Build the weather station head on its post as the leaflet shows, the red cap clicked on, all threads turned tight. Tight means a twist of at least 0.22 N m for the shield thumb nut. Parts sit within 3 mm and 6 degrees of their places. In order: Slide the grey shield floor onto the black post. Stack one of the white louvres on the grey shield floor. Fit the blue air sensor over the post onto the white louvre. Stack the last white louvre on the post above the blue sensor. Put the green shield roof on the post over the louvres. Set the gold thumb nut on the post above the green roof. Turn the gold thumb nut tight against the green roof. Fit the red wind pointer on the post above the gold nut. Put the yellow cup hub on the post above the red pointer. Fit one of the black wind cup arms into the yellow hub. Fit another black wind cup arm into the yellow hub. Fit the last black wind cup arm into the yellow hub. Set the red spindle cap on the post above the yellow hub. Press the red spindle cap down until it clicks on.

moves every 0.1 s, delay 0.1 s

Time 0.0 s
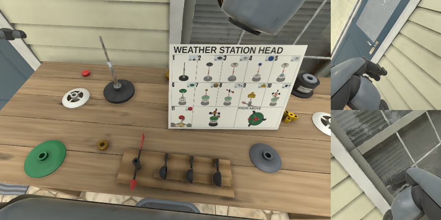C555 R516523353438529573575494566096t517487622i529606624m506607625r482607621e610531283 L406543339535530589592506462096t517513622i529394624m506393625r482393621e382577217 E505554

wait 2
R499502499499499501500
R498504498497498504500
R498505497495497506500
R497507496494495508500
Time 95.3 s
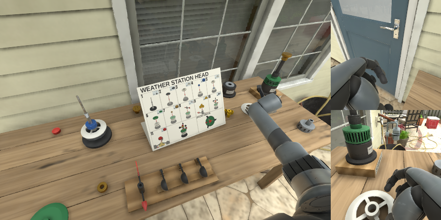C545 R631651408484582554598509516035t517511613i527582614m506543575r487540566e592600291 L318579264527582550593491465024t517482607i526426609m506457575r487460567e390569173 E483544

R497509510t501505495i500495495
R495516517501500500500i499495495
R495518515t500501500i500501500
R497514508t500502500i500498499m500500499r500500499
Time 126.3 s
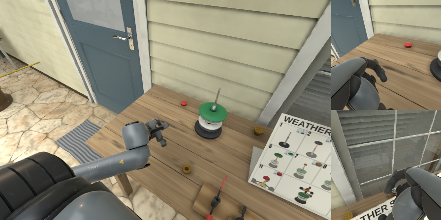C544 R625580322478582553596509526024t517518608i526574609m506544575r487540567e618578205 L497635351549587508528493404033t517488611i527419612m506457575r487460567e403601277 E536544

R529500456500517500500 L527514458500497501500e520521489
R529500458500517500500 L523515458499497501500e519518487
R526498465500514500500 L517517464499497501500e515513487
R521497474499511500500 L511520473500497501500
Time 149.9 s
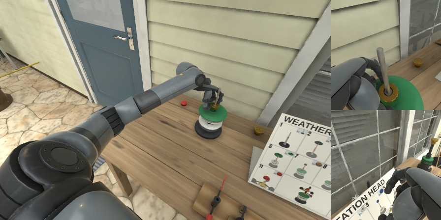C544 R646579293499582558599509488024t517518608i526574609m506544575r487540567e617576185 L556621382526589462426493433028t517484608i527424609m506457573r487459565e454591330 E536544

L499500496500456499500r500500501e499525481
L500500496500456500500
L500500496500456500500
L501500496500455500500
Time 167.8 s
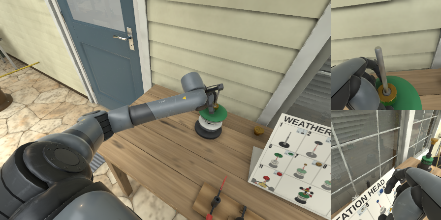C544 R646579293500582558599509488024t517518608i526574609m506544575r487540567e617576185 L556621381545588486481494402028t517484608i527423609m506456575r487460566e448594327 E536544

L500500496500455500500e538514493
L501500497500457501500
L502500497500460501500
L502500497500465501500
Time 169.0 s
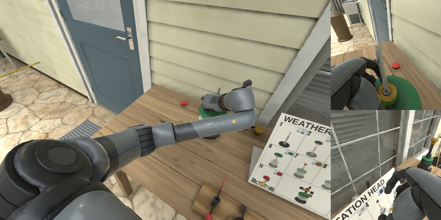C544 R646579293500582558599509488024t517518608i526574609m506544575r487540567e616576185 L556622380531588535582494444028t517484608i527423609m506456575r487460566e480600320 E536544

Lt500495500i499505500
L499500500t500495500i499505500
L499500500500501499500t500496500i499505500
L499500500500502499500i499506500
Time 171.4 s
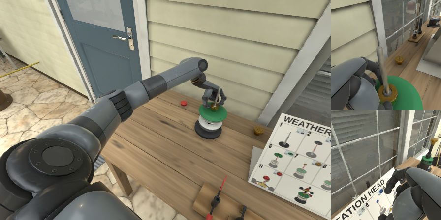C544 R646579293500582558599509488024t517518608i526574609m506544575r487540567e617576185 L557622382510588453405494469016t517476608i526433609m506455563r486458556e462580336 E536544

L503499499500522500500
L502499499500515500500
L501500499500508500500
hold
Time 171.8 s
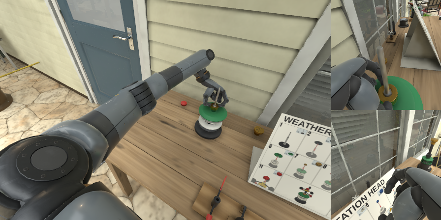C544 R646579293500582558599509488024t517518608i526574609m506544575r487540567e616576185 L557622381497588452400495498016t517476608i526433609m506455563r486458556e480572336 E536544

hold
Lt501494498i499508497
L500500499500499500500t501498499i500503499
Lt500501500i500499500
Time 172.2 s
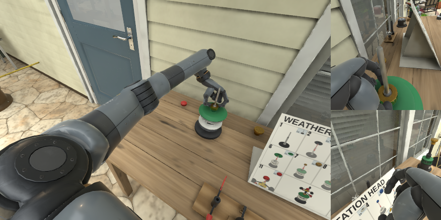C544 R646579293500582558599509488024t517518608i526574609m506544575r487540567e616576185 L557622381496588452400495498016t517476608i526433609m506455563r486458556e482571336 E536544

L500500499500498500500t500502500i500499500
L500500500500494500500t500503500i500499500
L499500500500488501500t500503500i500498500
L498500500500481501500t501506500i501493500m500501502r500501502
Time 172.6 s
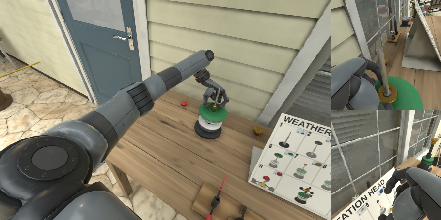C544 R646579293499582558599509488024t517518608i526574609m506544575r487540567e616576185 L557622381499588452401495491020t516479608i526431610m506455563r486458556e478573336 E536544

L497500500500475500500t501508500i501492499m500501505r500501505
L496500500500469500500t501505500m500500506r500500506
L496500499500463500500t500501500m500500506r500501506
L497500497500459500500m500500506r500501505
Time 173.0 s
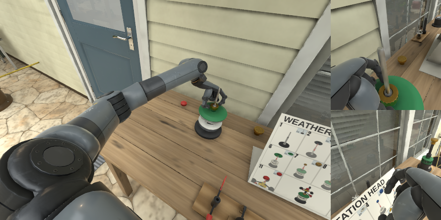C544 R646579293499582558599509488024t517518608i526574609m506544575r487540567e617576185 L557622382517588456412493452030t517486608i527423609m506455569r487458561e460581336 E536544

L498500495500457499500m500501505r500501504
L499500494500457499500t500499500
L499500495500456499500
L500500496500455500500m500500501r500500501
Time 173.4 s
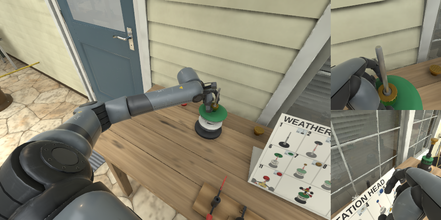C544 R646579293500582558599509488024t517518608i526574609m506544575r487540567e617576185 L556622381540588475458494410029t517484608i527423609m506456574r487460566e445586331 E536544

L500499497500455500500
L500499497500455500500e529519493
L501501497500456500500
L501501497500457501500
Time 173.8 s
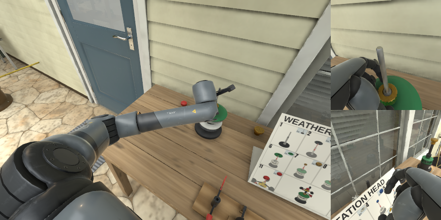C544 R646579293500582558599509488024t517518608i526574609m506544575r487540567e617576185 L556621381548588501515493401028t517484608i527423609m506456575r487460567e452596326 E536544

L502500497499460501500
L502500497499465501500e544500494
L502500497500471501500
L501500498500478501500
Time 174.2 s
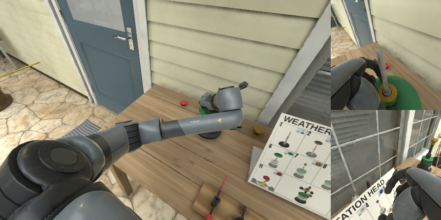C544 R646579293500582558599509488024t517518608i526574609m506544575r487540567e616576185 L556622380538588529570492429028t517484608i527423609m506456575r487460567e469600323 E536544

L501500498499485501500
L500500499499492501500
hold
hold
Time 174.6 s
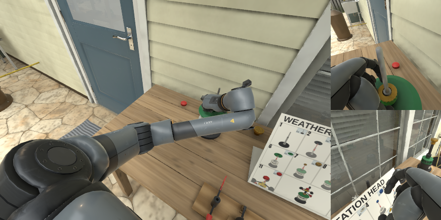C544 R646579293500582558599509488024t517518608i526574609m506544575r487540567e616576185 L556622380531588535582493444028t517484608i527423609m506456575r487460567e479599321 E536544

hold
L500501500t500495500i500505501
L500501501501501501500
Lt500495500i500505500
L499500500500501500500i500505500
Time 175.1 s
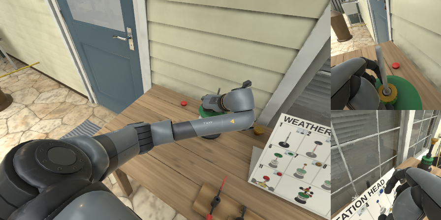C544 R646579293500582558599509488024t517518608i526574609m506544575r487540567e616576185 L556622380531588535582494443022t517480608i526427609m506456575r487460567e479599321 E536544

L499500500500502500500t500498500i500506500
L500500500500503500500
L500499500500506500500t500498500i500500499
L499500500500511500500t500500499i500502498
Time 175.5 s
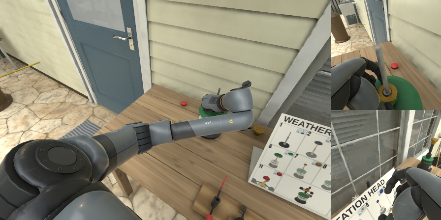C544 R646579293500582558599509488024t517518608i526574609m506544575r487540567e617576185 L556622380532588534580494440018t518478608i526431610m506456575r487460567e478599322 E536544

L499500501500518500500t500496498i499506497m500500497r500500498
L499500502500525500500t500493498i499510497r500500497e468499508
L499499503500532500500t500493498m500500497
L499499503499537500500t501492498i499509497m500500497r500500497
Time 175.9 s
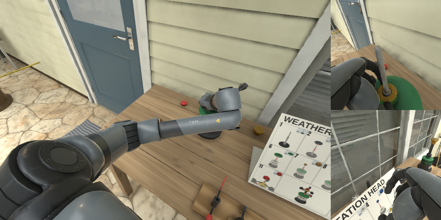C544 R646579293499582558599509488024t517518608i526574609m506544575r487540567e616576185 L556622380541588523558494419016t517477607i526433608m506456572r487459565e469599324 E536544

L499500503499540500500t501494499i499506498m500500497r500500497e457489507
L500500503500543499500i499507498m500500497
L501500503500544499500t501493498i499508497m500500497r500500497
L501500503499544500500t501492497i499510496m500500497
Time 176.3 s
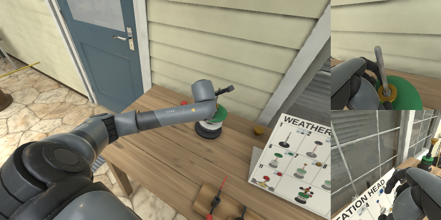C544 R646579293500582558599509488024t517518608i526574609m506544575r487540567e617576185 L556622381547589499509494401016t517476608i526433609m506456569r487459562e451595327 E536544

L502501503499544500500m500500497r500500497
L502501503500544500500m500500497r500499497
L503500503500543500500m500500497
L503500503500543500500
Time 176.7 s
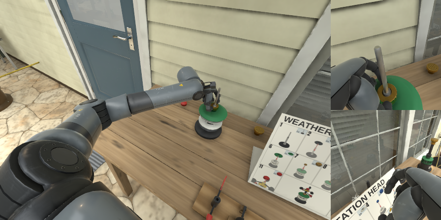C544 R646579293500582558599509488024t517518608i526574609m506544575r487540567e617576185 L556622381533589468439494421015t517476607i526433609m506456565r487459558e446585332 E536544

L504500502499542500500m500499499r500499499
L504500502499540500500
L504500501500535500500
L504500500500528500500
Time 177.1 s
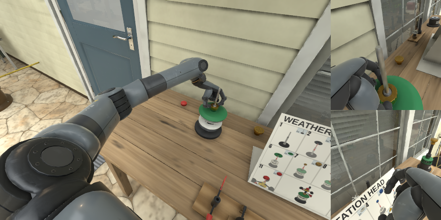C544 R646579293500582558599509488024t517518608i526574609m506544575r487540567e617576185 L557622382509588454405494470016t517476608i526433609m506455564r487458557e461578337 E536544

L503499499500521500500
L502499499500516501500
L502500499499509501500
hold
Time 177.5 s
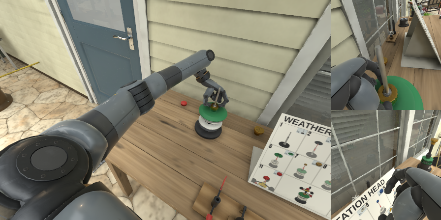C544 R646579293500582558599509488024t517518608i526574609m506544575r487540567e617576185 L557622381496588453400495498016t517476608i526433609m506455564r486458557e479572337 E536544

hold
hold
Lt501494498i499507497
L500500499500499501500t501498499i500503499
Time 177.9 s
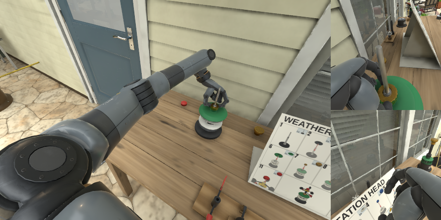C544 R646579293500582558599509488024t517518608i526574609m506544575r487540567e617576185 L558622381496588453400495499016t517476608i526433609m506455564r486458557e482570336 E536544

L500500499500498501500t500501500i500499500
L500500499500498501500t500502500i500499500
L500500500500494501500t500502500i500498500
L499500500500488501500t500503500i500498500
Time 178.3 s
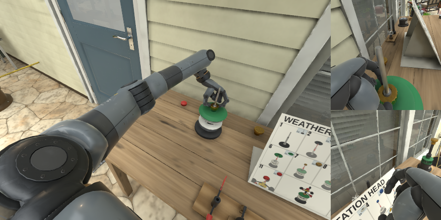C544 R646579293500582558599509488024t517518608i526574609m506544575r487540567e617576185 L557622381497588453400494496019t517478608i526431609m506455564r486458557e479571337 E536544

L498500500500481500500t500506500i500494500m500500502r500501502
L497500499499475500500t501508500i501493500m500501505r500501505
L496500499500469500500t501505500m500502507r500502506e450511498
L496500499500463500500t500501500m500501507r500501506
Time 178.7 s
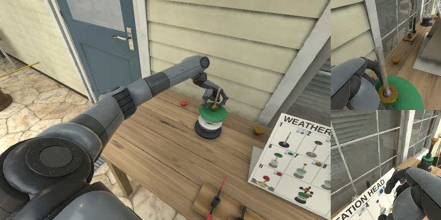C544 R646579293499582558599509488024t517518608i526574609m506544575r487540567e616576185 L557622381508588454405494470026t517483608i526426609m506455566r487459558e465577337 E536544

L497501497500460500500m500500506r500501505
L498500495500459499500r500500504e470519487
L499499495500458499500e483528483
L499500496500456499500m500500501
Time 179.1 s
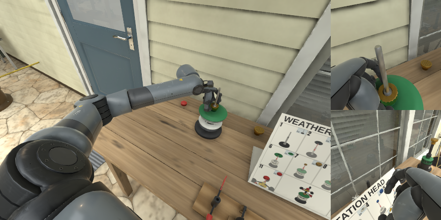C544 R646579293499582558599509488024t517518608i526574609m506544575r487540567e617576185 L556622381534589469443494418028t517485608i527423609m506456574r487460566e447582334 E536544

L500500496500456499500m500500501
L500500496500455499500
L500500497500455500500
L501500497500455501500e538516493
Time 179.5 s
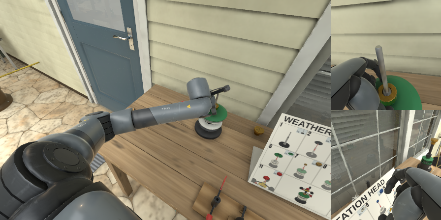C544 R646579293500582558599509488024t517518608i526574609m506544575r487540567e617576185 L556622381548588497504494400028t517485608i527423609m506456575r487460566e448593327 E536544

L501500497500457501500
L502501497500459501500
L502501497500464501500
L502500497500470501500e539498495
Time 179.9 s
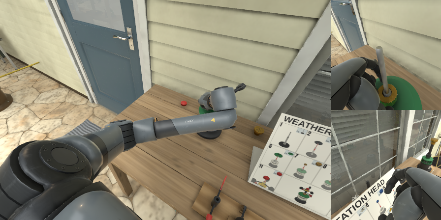C544 R646579293500582558599509488024t517518608i526574609m506544575r487540567e616576185 L556622380541588525561493421028t517485608i527423609m506456575r487460566e465599324 E536544

L501500497499478501500
L500500498499484501500
L500500499500491501500
hold
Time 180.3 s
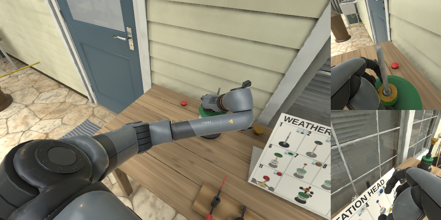C544 R646579293500582558599509488024t517518608i526574609m506544575r487540567e616576185 L556622380531588535582494443028t517485608i527423609m506456575r487460566e478599322 E536544

hold
hold
L499501500499501500500t500495500i499505500
hold
L500500501499501500500i499505500
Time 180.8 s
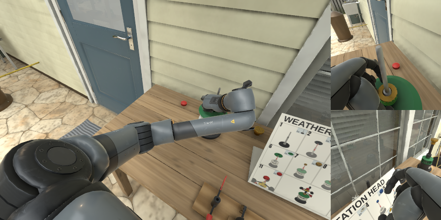C544 R646579293500582558599509488024t517518608i526574609m506544575r487540567e616576185 L556622380531588535582494444027t517484608i527424609m506456575r487460566e479598322 E536544

Lt500497500i499505500
L500500500500502499500i499505500
L499500500500503499500t500498500i499505500
L499500500500506500500t500497499i500500499
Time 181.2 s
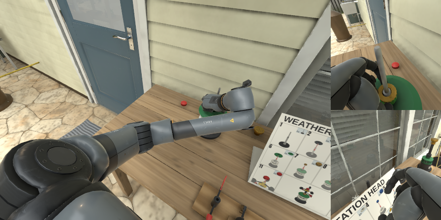C544 R646579293500582558599509488024t517518608i526574609m506544575r487540567e616576185 L556622380532589534581493442019t517479608i526430610m506456575r487460566e478599322 E536544

L500500500500511500500t500501499i500501499
L500500500500519500500t501498499i500504498m500500499r500500499
L499500502500525500500t501495498i499509497m500500497r500500497
L499500503500531500500t501492498i499510496e461496508
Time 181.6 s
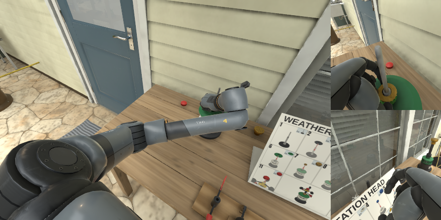C544 R646579293499582558599509488024t517518608i526574609m506544575r487540567e616576185 L556622380537589528570493429018t517478607i526431609m506456575r487460566e472599323 E536544

L499500503500537499500m500500497r500500497
L499500503500541499500t501491498i499510497m500500497r500500497
L500499503500543500500m500500497
L501500503500544500500t501492498m500500497r500500497e468480509
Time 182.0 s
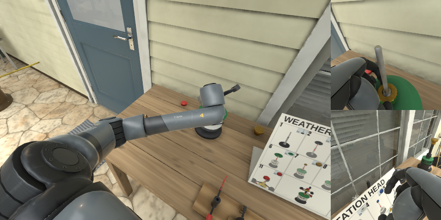C544 R646579293499582558599509488024t517518608i526574609m506544575r487540567e617576185 L556622381547588506525493403016t517477607i526433609m506456571r487460563e455597326 E536544

L501501503500544499500i499510496m500500497r500500497
L502501503499543499500
L502501503499543500500m500500497r500499498
L502501503500543500500
